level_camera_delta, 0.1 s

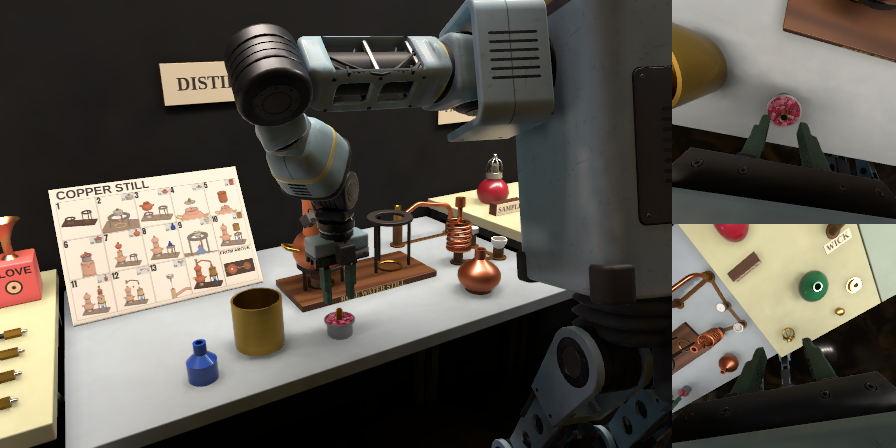R 610 131 1299, 0 100 0, 99 0 13, 50. L -9 431 876, 1 100 0, 89 0 46, 38. Base. Camera 1257, -1 31 95, 100 4 0

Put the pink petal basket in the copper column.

L499514501 B500500500
